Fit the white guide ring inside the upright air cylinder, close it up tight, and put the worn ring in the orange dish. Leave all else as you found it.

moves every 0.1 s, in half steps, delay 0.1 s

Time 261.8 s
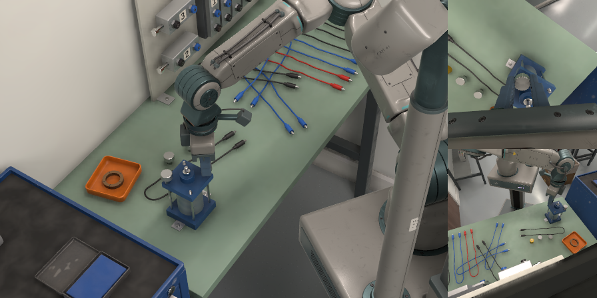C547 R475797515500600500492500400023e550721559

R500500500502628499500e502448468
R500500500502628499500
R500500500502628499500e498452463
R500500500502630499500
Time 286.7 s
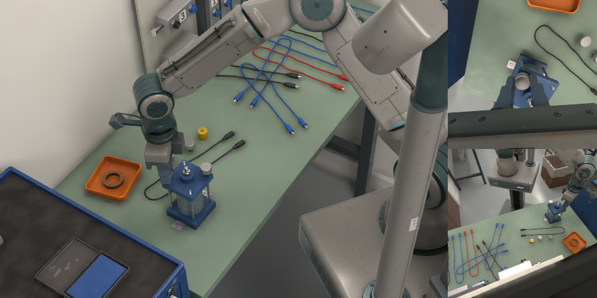C547 R455798512500600500513500599023e531699525

R500498500500614500500
R500498500500610500500
R500498500500574500500
R500498500500534500500
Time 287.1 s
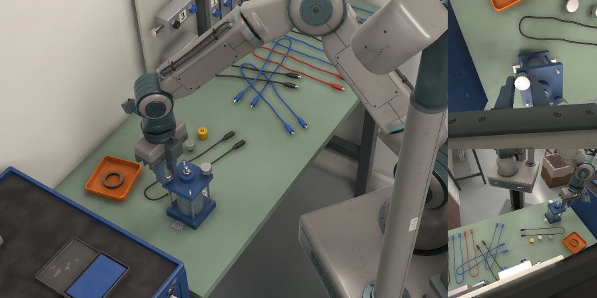C547 R455798511500600499574500567024e530695518

hold
hold
hold
hold
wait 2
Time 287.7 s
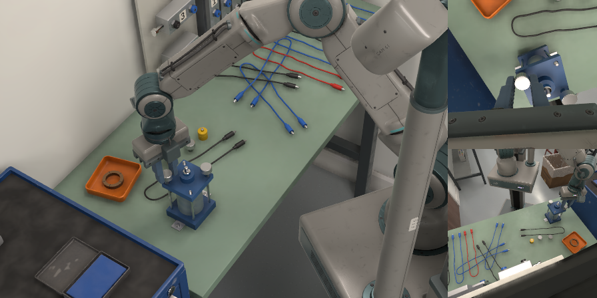C547 R454798511500600499579500562023e530695518

hold
R500496500500500500516
hold
hold
hold
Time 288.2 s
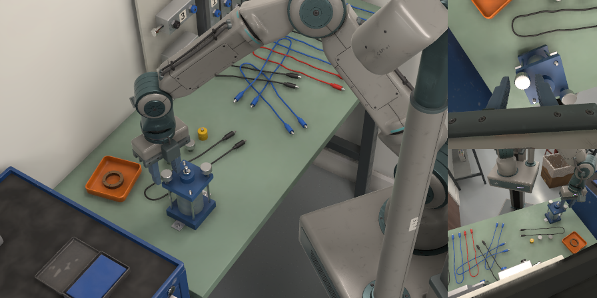C547 R454797511500600499579500562039e530695518

R501490502
R500468504
R499458521500494500500
R497470546500484500500
R494498576500466500500e506522546
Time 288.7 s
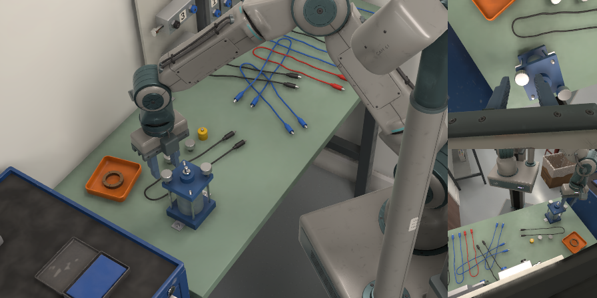C547 R454791514500600500577500564039e533694519

R490526600500448500500e498542565
R490550613500436500500e493558574
R491566611500432500500e489566574
R492576599501434502500e489570570
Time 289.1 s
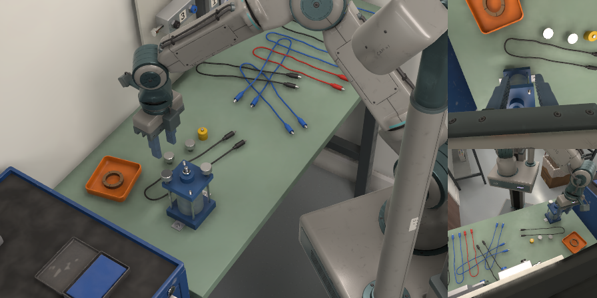C547 R452796531500600500554500584039e532701529

R492584586501440502500
R494582563501456502500
R497570535500478500500
R498546510
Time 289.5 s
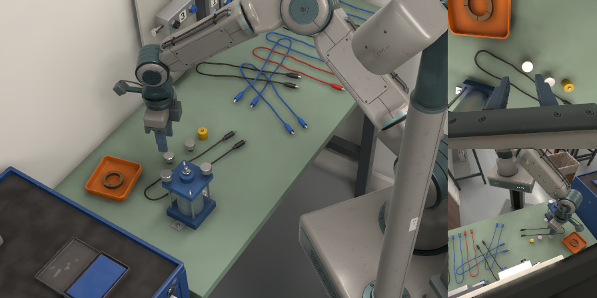C547 R451814550500600500514500599039e529717543

R500520500
hold
hold
hold
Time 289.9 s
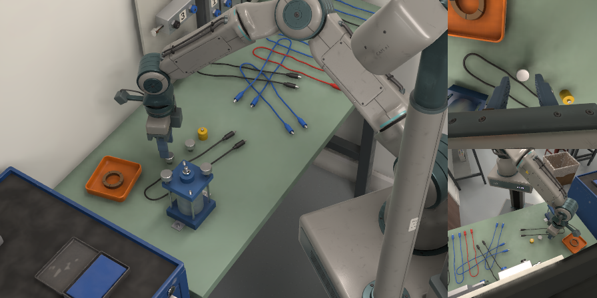C547 R450818550500600500513500599039e528718543

R500516500
R500532500
R502542499
R501536502
